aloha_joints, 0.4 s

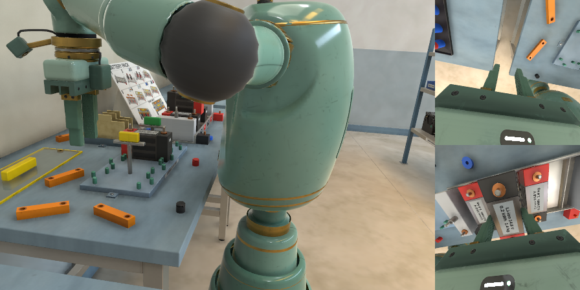R joints 117 92 -110 103 124 -109 47, 375 -526 160, 1 0 -100, 0 -100 0, 56. L joints 116 88 -94 129 145 -126 86, 330 384 234, 0 -1 -100, 1 -100 1, 34. Torso joints 341. Base. Camera 46 879 397, 12 -95 -30, -99 -15 5
[2.024, 1.538, -1.647, 2.249, 2.526, -2.194, 1.507, 0.31, 2.035, 1.599, -1.915, 1.805, 2.165, -1.901, 0.821, 0.51, 0.341, 0.000, 0.000, 0.000]

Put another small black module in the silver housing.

[2.023, 1.544, -1.648, 2.249, 2.523, -2.193, 1.501, 0.31, 1.980, 1.596, -1.941, 1.805, 2.100, -1.797, 0.775, 0.40, 0.342, 0.000, 0.000, 0.000]
